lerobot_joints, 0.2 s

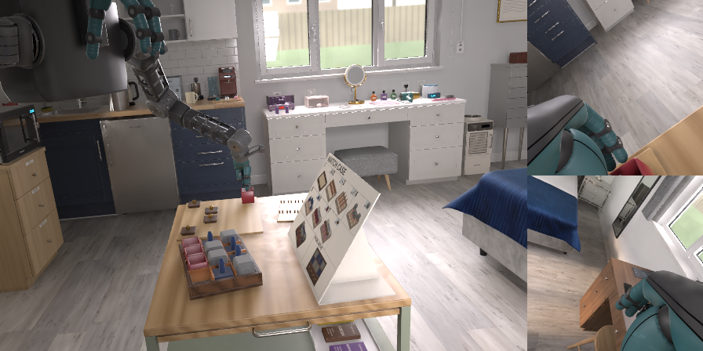R joints 77 67 -49 89 -108 83 -163, 598 -448 606, 0 0 -100, 100 0 0, 96, tips 15 -12 123, 21 106 124, 4 106 125, -13 107 122. L joints -30 40 5 95 15 -83 125, 234 559 60, 6 -12 -99, 48 -87 13, 13, tips 15 -33 124, 24 -61 125, 6 -61 126, -10 -40 66. Torso joints 568. Base. Camera 1032 -936 590, -42 87 -28, 91 41 -7
{"right_j1.pos": 76.7, "right_j2.pos": 66.6, "right_j3.pos": -49.0, "right_j4.pos": 89.4, "right_j5.pos": -107.7, "right_j6.pos": 83.3, "right_j7.pos": -163.1, "right_grip.pos": 100, "right_thumb_x.pos": 15.0, "right_thumb_y.pos": -12.0, "right_thumb_z.pos": 123.1, "right_index_x.pos": 21.1, "right_index_y.pos": 105.6, "right_index_z.pos": 124.2, "right_middle_x.pos": 4.0, "right_middle_y.pos": 106.3, "right_middle_z.pos": 125.3, "right_ring_x.pos": -12.5, "right_ring_y.pos": 106.7, "right_ring_z.pos": 121.6, "left_j1.pos": -30.0, "left_j2.pos": 40.3, "left_j3.pos": 5.3, "left_j4.pos": 95.4, "left_j5.pos": 15.2, "left_j6.pos": -83.3, "left_j7.pos": 124.8, "left_grip.pos": 13, "left_thumb_x.pos": 15.0, "left_thumb_y.pos": -33.0, "left_thumb_z.pos": 124.3, "left_index_x.pos": 23.7, "left_index_y.pos": -60.7, "left_index_z.pos": 125.5, "left_middle_x.pos": 6.5, "left_middle_y.pos": -60.8, "left_middle_z.pos": 125.7, "left_ring_x.pos": -9.9, "left_ring_y.pos": -39.9, "left_ring_z.pos": 65.7, "t1.pos": 568.1, "forward.pos": 0.0, "left.pos": 0.0, "turn_left.pos": 0.0}

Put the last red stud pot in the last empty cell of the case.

{"right_j1.pos": 76.7, "right_j2.pos": 66.6, "right_j3.pos": -48.9, "right_j4.pos": 89.4, "right_j5.pos": -107.7, "right_j6.pos": 83.3, "right_j7.pos": -163.1, "right_grip.pos": 100, "right_thumb_x.pos": 14.9, "right_thumb_y.pos": -12.0, "right_thumb_z.pos": 123.1, "right_index_x.pos": 21.1, "right_index_y.pos": 105.6, "right_index_z.pos": 124.3, "right_middle_x.pos": 3.9, "right_middle_y.pos": 106.3, "right_middle_z.pos": 125.3, "right_ring_x.pos": -12.6, "right_ring_y.pos": 106.7, "right_ring_z.pos": 121.6, "left_j1.pos": -29.1, "left_j2.pos": 39.8, "left_j3.pos": 4.5, "left_j4.pos": 93.9, "left_j5.pos": 14.5, "left_j6.pos": -82.4, "left_j7.pos": 124.8, "left_grip.pos": 14, "left_thumb_x.pos": 15.0, "left_thumb_y.pos": -33.1, "left_thumb_z.pos": 124.3, "left_index_x.pos": 24.2, "left_index_y.pos": -61.4, "left_index_z.pos": 125.0, "left_middle_x.pos": 6.5, "left_middle_y.pos": -61.3, "left_middle_z.pos": 125.9, "left_ring_x.pos": -9.9, "left_ring_y.pos": -39.9, "left_ring_z.pos": 65.8, "t1.pos": 568.1, "forward.pos": -0.1, "left.pos": -0.1, "turn_left.pos": 0.0}
